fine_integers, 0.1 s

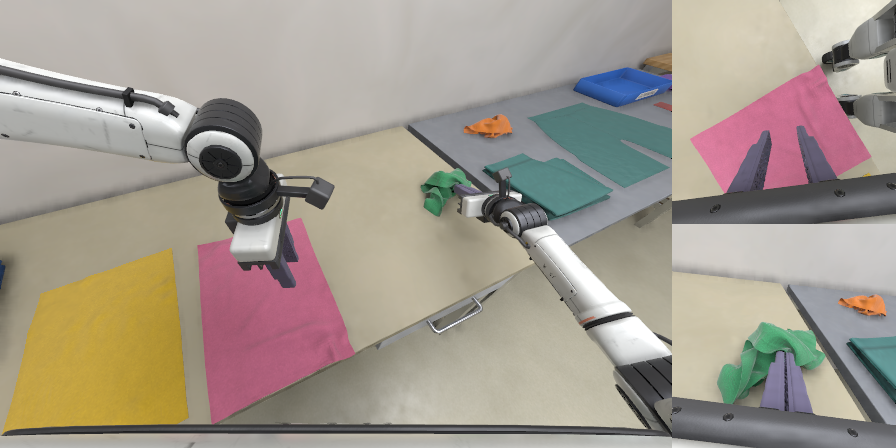R 702 -371 867, 89 3 -46, 8 -99 8, 1. L 368 84 979, 3 -8 -100, -100 -1 -3, 39. Base. Head 0 50. Camera 147 0 1367, 64 0 -77, 0 -100 0
70246,-37128,86746,26592,1661,16123,125,36765,8354,97857,21959,-21868,1236,3905,0,0,0,9,8735

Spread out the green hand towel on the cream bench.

70448,-36545,89949,26346,2644,15969,0,37540,8226,98248,22093,-21243,2087,3905,0,-1,1,6,8734
